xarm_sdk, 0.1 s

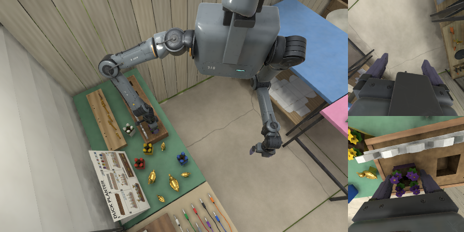R 217 -406 878, -1 1 -100, -77 -63 0, 72. L 300 300 897, 0 0 -100, 0 -100 0, 94. Base. Camera 731 -94 2117, -45 -13 -89, -17 98 -6
right.set_servo_cartesian([217.3, -405.6, 877.8, 179.9, 0.6, -50.7])
right.set_gripper_position(655)
left.set_servo_cartesian([300.0, 300.3, 897.3, 179.9, -0.1, 0.0])
left.set_gripper_position(850)
base.move(0.0, 0.0, 0.0)

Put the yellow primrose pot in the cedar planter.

right.set_servo_cartesian([219.9, -406.9, 918.7, 179.9, 0.5, -49.7])
left.set_servo_cartesian([299.9, 299.8, 897.1, 179.9, -0.1, 0.0])
base.move(-0.2, -0.1, 0.0)
